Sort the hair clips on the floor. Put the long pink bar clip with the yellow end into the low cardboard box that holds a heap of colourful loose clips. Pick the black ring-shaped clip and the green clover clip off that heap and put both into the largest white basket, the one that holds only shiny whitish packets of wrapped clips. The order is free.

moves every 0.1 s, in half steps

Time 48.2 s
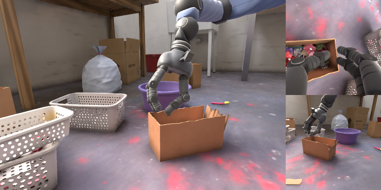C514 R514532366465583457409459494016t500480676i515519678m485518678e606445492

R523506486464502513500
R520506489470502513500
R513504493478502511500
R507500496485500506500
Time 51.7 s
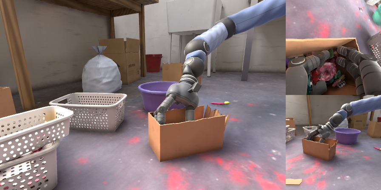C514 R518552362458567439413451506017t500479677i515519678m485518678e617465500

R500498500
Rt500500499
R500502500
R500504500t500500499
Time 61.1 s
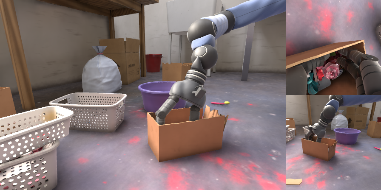C514 R519554362456585471411456506019t500479677i515520678m485520678e606459483

hold
hold
Rt500499500
hold
R500496502498500499500
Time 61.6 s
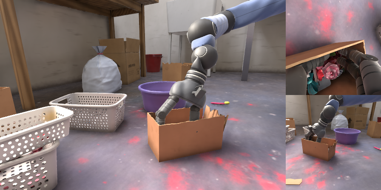C514 R519554362456585471410456505019t500479676i515520678m485520678e606459483

R501496506487496491500
R502496510480492484500e513502528
R503496512478490485500
R500496510481490488500
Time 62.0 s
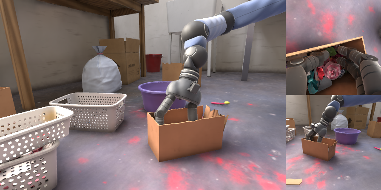C514 R519554363466584458407465506019t500478676i515520678m485520678e608459488

R501496506488494493500
hold
hold
hold
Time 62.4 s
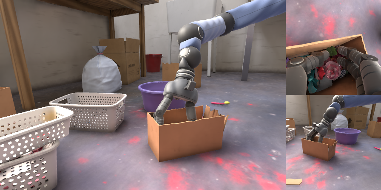C514 R520553363469583453405468505020t500478676i515520678m485520678e609460490

hold
hold
R499484502
R499470502
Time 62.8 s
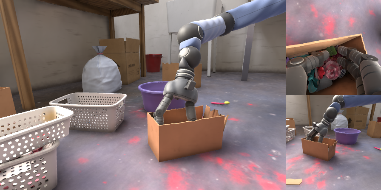C514 R519552364469583453405468505020t500478676i515520678m485520678e609459490

R499456502
R500448502
R498440499503488503500e490468500
R497440497508478506500t500496500i500504500m500504500e487460497
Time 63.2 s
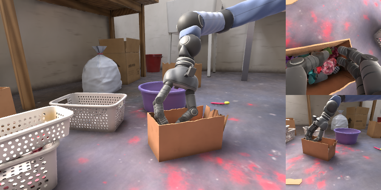C514 R519542364470583453406467502020t500478676i515520678m485520678e608454492

R495448495508470508500e486464491
R497468497510468508500m500504500
R497478495510468508500
R496480493511466510500
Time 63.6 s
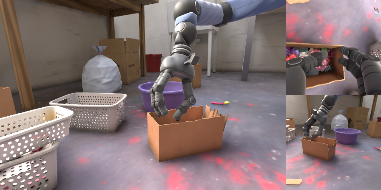C514 R518534363476584452410461478027t500474676i515524678m485524678e605447489

R494484493511466510500
R494488493510468508500
R496490491508468508500
R495490489509466510500e483476471
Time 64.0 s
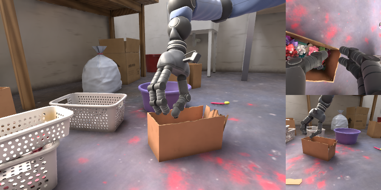C514 R517532361482586453423458453028t500474676i515524678m485524678e602442485

R496494491511466510500
R494492491511468510500
R496496491511468510500
R495494489511468510500
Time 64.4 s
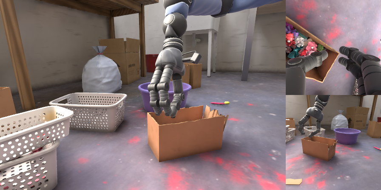C514 R516532360487589456441457432028t500474676i515524678m485524678e599437478

R495496489511468510500
R495496489511468510500
R495496489511468510500
R495496487510466508500
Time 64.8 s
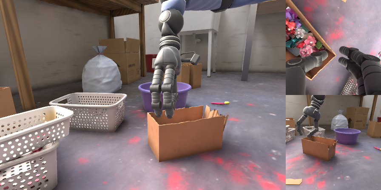C514 R515532357491591460463459416028t500474676i515524678m485524678e595432471

R495496489510468508500e488476460
R495498489511468510500e488474460
R493498489511468510500
R495496489509470510500
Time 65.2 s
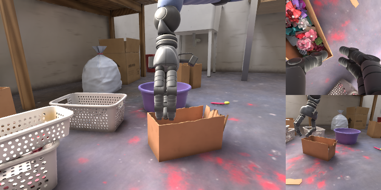C514 R514532355494593465488464407028t500474676i515524678m485524678e592427462

R498496490508476508500
R499496494505482505500
R499498496503490503500
hold
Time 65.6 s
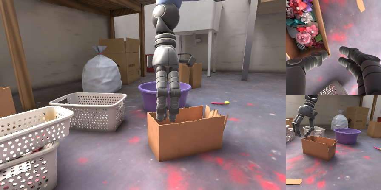C514 R513532354495594467503467405028t500474676i515524678m485524678e591424458

hold
hold
hold
R500518498
R500538498
